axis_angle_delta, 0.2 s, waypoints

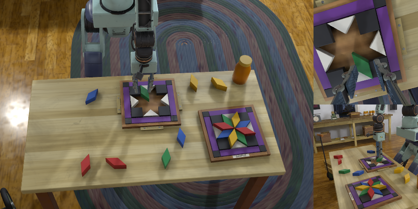R 362 83 61, 0 0 -100, -1 -100 0, 39. Base. Camera 1348 -12 1334, -57 9 -81, 10 99 4

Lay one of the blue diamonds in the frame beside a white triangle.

position: 0.0 -3.4 1.0; rotation: 0.00 0.00 -1.00 2.9; gripper: 4.5
base: 0.0 0.0 0.0
